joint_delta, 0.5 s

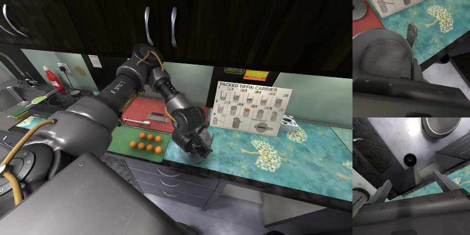R joints -5 132 -6 120 -57 30 128, 355 -524 327, 0 0 -100, 0 100 0, 110. L joints 99 20 -119 134 -59 -49 -10, 474 105 148, 56 -26 -79, -43 -90 0, 5. Torso joints 803. Base. Head 33 44. Camera 119 44 663, 61 39 -69, 54 -84 0

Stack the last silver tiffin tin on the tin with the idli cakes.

L501496498498496504504521 B500500500
